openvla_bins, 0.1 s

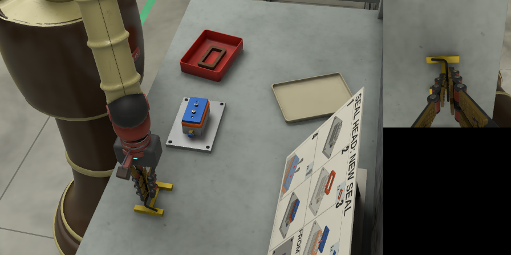R -101 147 1343, 9 67 74, -97 -12 23, 4. Camera 1945, -8 -69 -72

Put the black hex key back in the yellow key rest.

128 130 130 125 128 129 1
